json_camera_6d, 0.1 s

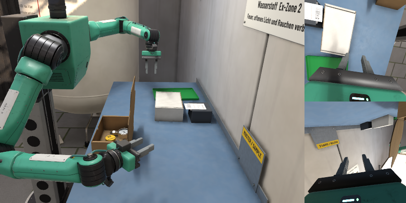R -25 147 836, 70 -23 68, -72 -30 63, 44. L -6 -178 1458, -2 98 19, -100 -2 -1, 40. Base. Camera 647, 2 -92 -40
{"right": {"position": [-0.025, 0.147, 0.836], "rotation": [-0.054, 0.927, 0.371, -0.715, -0.296, 0.633], "gripper": 0.044}, "left": {"position": [-0.006, -0.178, 1.458], "rotation": [0.004, 0.194, -0.981, -1.000, -0.020, -0.008], "gripper": 0.040}, "base": [0.000, 0.000, 0.000]}

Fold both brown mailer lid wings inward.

{"right": {"position": [-0.024, 0.146, 0.837], "rotation": [-0.053, 0.927, 0.372, -0.715, -0.295, 0.634], "gripper": 0.044}, "left": {"position": [-0.006, -0.178, 1.460], "rotation": [0.004, 0.192, -0.981, -1.000, -0.020, -0.008], "gripper": 0.040}, "base": [-0.013, -0.014, 0.000]}
